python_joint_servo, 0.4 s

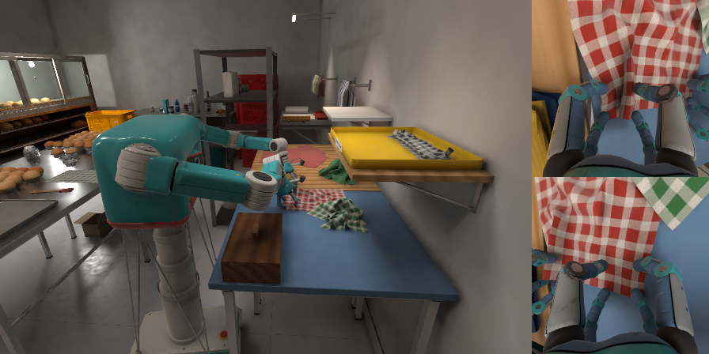R joints 76 9 -73 77 -127 70 49, 493 101 26, 35 25 -90, -73 -53 -43, 50, tips 0 -31 123, 32 0 123, 0 32 123, -31 0 123. L joints 46 53 -44 98 -108 71 -11, 517 235 25, 22 -33 -92, 53 -75 40, 51, tips 0 32 123, 31 0 123, 0 -33 123, -32 0 123. Torso joints 407. Base. Camera 317 -936 567, 7 92 -38, 100 -8 -2
right.servo_j([1.320, 0.164, -1.274, 1.345, -2.218, 1.215, 0.850])
right.gripper.move(0.050)
right.move_thumb(0.000, -0.031, 0.123)
right.move_index(0.032, 0.000, 0.123)
right.move_middle(0.000, 0.032, 0.123)
right.move_ring(-0.031, 0.000, 0.123)
left.servo_j([0.807, 0.925, -0.773, 1.704, -1.876, 1.244, -0.187])
left.gripper.move(0.051)
left.move_thumb(0.000, 0.032, 0.123)
left.move_index(0.031, 0.000, 0.123)
left.move_middle(0.000, -0.033, 0.123)
left.move_ring(-0.032, 0.000, 0.123)
torso.move(0.407)
base.move(0.000, 0.000, 0.000)

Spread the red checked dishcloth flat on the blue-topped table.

right.servo_j([1.313, 0.178, -1.273, 1.355, -2.222, 1.217, 0.860])
right.gripper.move(0.054)
right.move_thumb(0.000, -0.032, 0.123)
right.move_middle(0.000, 0.036, 0.124)
left.servo_j([0.815, 0.905, -0.780, 1.682, -1.878, 1.236, -0.203])
left.gripper.move(0.054)
left.move_middle(0.000, -0.036, 0.125)
